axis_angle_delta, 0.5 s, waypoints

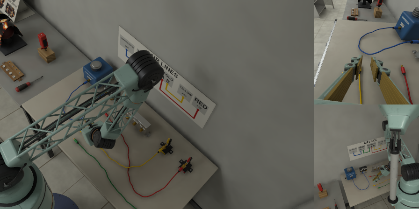R 506 153 904, 15 72 -68, 98 -19 1, 30. Base. Camera 46 -584 2455, 48 29 -83, 68 -72 14

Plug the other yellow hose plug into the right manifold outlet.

position: -1.9 -0.9 -3.3; rotation: -0.06 0.08 1.00 9.4
base: 0.0 0.0 0.0
